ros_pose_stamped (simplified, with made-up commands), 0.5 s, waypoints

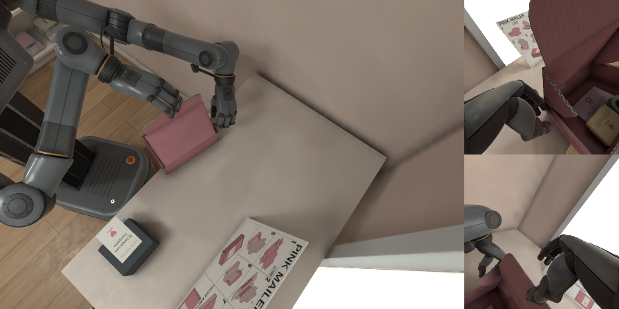R 549 78 298, 30 8 -95, 94 -18 29, 57, tips 17 5 124, 26 79 125, 6 79 125, -15 79 121. L 644 178 83, -27 -13 -95, -59 80 6, 21, tips 17 -28 124, 25 -66 124, 6 -65 125, -14 -66 121. Base. Camera 805 -254 878, -9 37 -92, 97 25 1
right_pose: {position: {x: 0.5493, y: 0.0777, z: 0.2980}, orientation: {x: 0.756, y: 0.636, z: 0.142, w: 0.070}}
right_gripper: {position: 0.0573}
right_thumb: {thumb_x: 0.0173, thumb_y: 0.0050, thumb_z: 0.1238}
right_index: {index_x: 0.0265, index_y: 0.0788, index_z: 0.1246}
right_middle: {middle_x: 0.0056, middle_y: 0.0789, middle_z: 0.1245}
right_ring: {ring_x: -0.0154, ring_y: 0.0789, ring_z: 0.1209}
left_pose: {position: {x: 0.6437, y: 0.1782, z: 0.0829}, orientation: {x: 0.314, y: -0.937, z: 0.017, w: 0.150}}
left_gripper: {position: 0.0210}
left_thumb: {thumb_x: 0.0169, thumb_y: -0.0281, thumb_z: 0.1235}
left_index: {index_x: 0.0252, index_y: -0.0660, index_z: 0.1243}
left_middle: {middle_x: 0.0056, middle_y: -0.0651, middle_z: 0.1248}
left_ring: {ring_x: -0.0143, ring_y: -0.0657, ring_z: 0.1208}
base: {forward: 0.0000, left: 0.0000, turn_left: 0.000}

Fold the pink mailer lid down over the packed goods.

right_pose: {position: {x: 0.4791, y: 0.1204, z: 0.2191}, orientation: {x: 0.770, y: 0.623, z: 0.127, w: 0.047}}
right_gripper: {position: 0.0352}
right_thumb: {thumb_x: 0.0174, thumb_y: 0.0196, thumb_z: 0.1230}
right_index: {index_x: 0.0253, index_y: 0.0674, index_z: 0.1242}
right_middle: {middle_x: 0.0056, middle_y: 0.0688, middle_z: 0.1242}
right_ring: {ring_x: -0.0150, ring_y: 0.0706, ring_z: 0.1209}
left_pose: {position: {x: 0.6418, y: 0.1795, z: 0.0738}, orientation: {x: 0.315, y: -0.937, z: 0.009, w: 0.152}}
left_gripper: {position: 0.0223}
left_thumb: {thumb_x: 0.0168, thumb_y: -0.0274, thumb_z: 0.1235}
left_index: {index_x: 0.0253, index_y: -0.0696, index_z: 0.1259}
left_middle: {middle_x: 0.0056, middle_y: -0.0656, middle_z: 0.1248}
left_ring: {ring_x: -0.0143, ring_y: -0.0660, ring_z: 0.1206}
